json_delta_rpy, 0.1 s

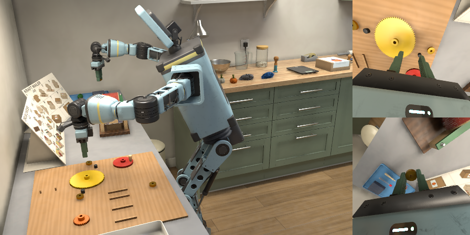R 630 -402 1042, 0 0 -100, 18 98 0, 27. L 495 474 935, 0 -1 -100, 23 -97 1, 41. Base. Camera 20 1848 1620, 4 -93 -36, -100 -3 -4

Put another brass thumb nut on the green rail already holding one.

{"right": {"grip": 0.01}, "left": {"position": {"x": -1.5, "y": 15.6, "z": -2.2}, "rotation": {"roll": 0.1, "pitch": 0.2, "yaw": 4.1}}}
